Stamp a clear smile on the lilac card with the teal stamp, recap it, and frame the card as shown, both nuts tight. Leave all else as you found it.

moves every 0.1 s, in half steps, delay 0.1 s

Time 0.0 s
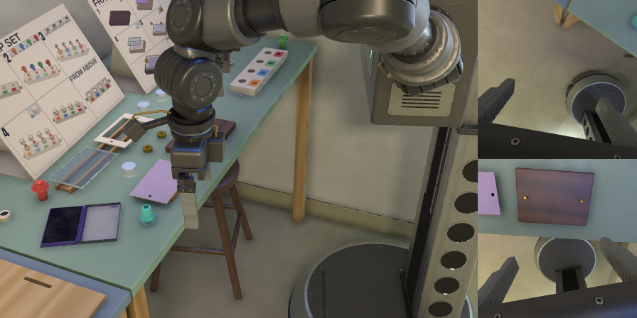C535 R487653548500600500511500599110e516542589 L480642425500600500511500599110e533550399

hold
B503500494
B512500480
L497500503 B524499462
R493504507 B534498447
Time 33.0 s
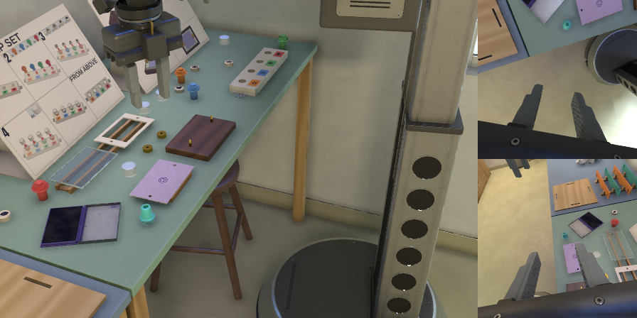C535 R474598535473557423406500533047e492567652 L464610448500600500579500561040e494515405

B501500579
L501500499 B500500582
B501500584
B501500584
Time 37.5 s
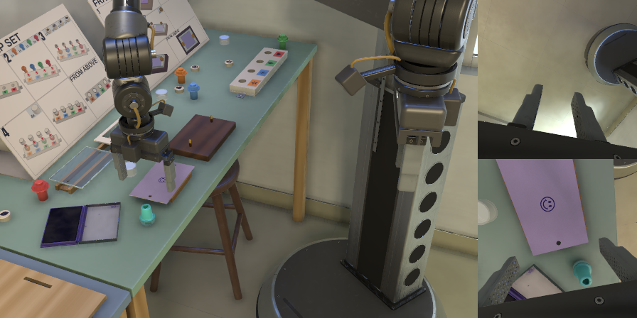C535 R446683491501600501593500462107e444572536 L550610395500600500518500598040e605515384

hold
hold
R500510497
R500522497
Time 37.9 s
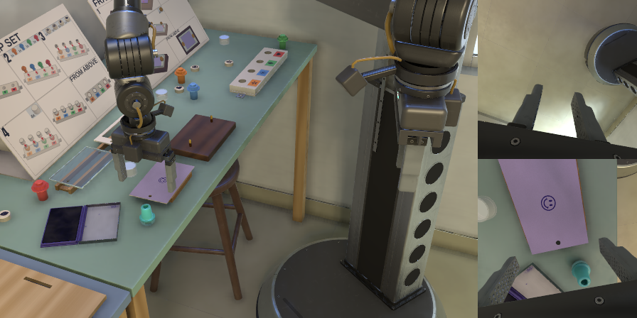C535 R447683491500600500593500464107e444572536 L550610395500600500518500598040e605515384

R502534496e510536496
R502540496e511546500
R503536497e510544505
R500526500e508530503
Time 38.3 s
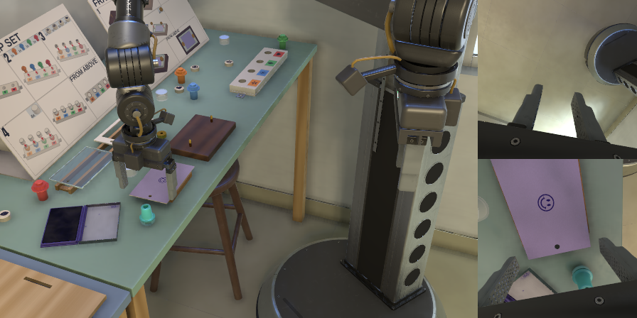C535 R447688490500600500593500463107e446577536 L550610395500600500518500598040e605515384

Re504516502
R500504500
hold
hold
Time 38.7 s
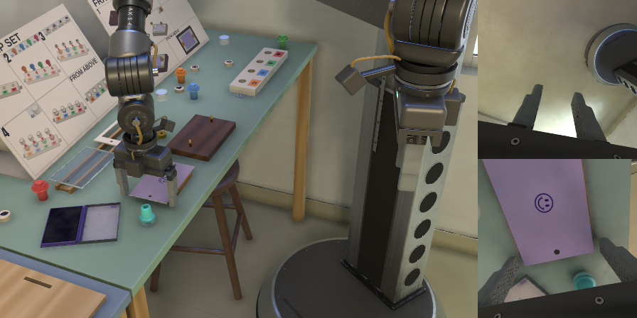C535 R447692490500600500593500463107e447581536 L550610395500600500518500598040e605515384

hold
R499500501500500500460
R499500501500500500460
R500500500500500500460
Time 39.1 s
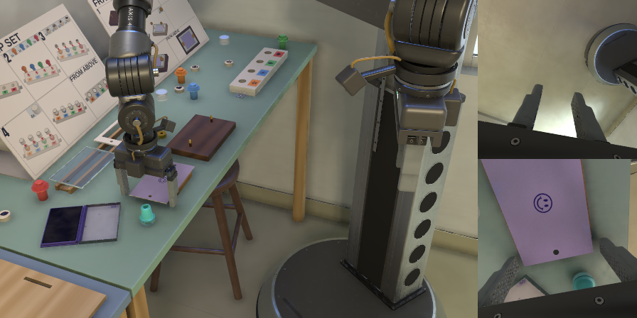C535 R447692490500600500593500463106e447581536 L550610395500600500518500598040e605515384

R501500501500500500460
R501500501500500500490
R500500500500500500490
R500490500500500500490
R500476500
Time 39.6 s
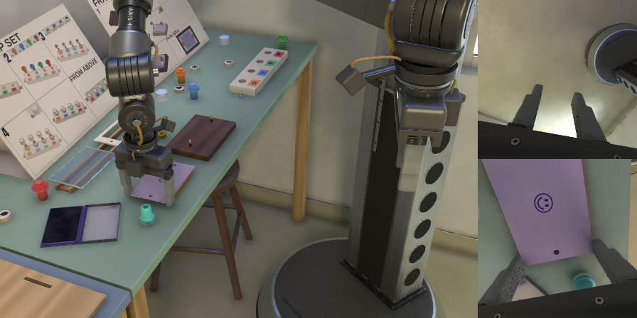C535 R447692490500600500593500463091e447581536 L550610395500600500518500598040e605515384

R500450500
R500422500
R508414520
R521428552501502499500
